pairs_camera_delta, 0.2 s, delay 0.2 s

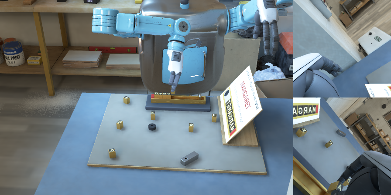R 101 -41 1406, -12 83 54, -13 52 -84, 6, tips 15 33 124, 16 63 125, 7 45 62. L 352 -166 1124, 3 84 53, -9 -53 84, 96, tips 15 12 123, 21 -106 124, 4 -106 125. Camera 816, -3 -85 -53

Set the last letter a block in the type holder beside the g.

R: position x=+4 y=+1 z=+8 rotation rx=+0.5 ry=-0.3 rz=-0.4 grip=-6 thumb thumb_x=+1 thumb_y=+12 thumb_z=-4 index index_x=+1 index_y=-11 index_z=-3 middle middle_x=+0 middle_y=+0 middle_z=+0 | L: position x=+0 y=+0 z=+0
